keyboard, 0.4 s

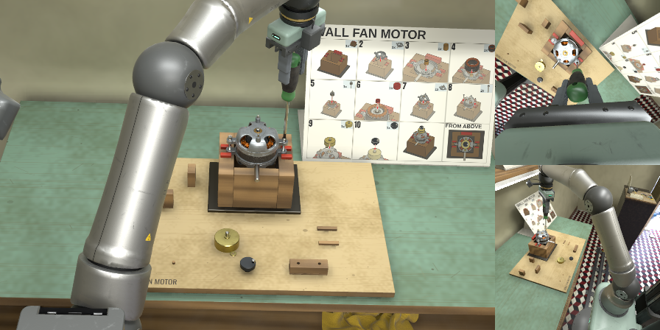R 118 867 1268, -1 100 6, 67 -4 75, 32. Base. Camera 1191, 3 65 76, 100 -4 0

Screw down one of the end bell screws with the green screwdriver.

> d1 e48 j2 x10
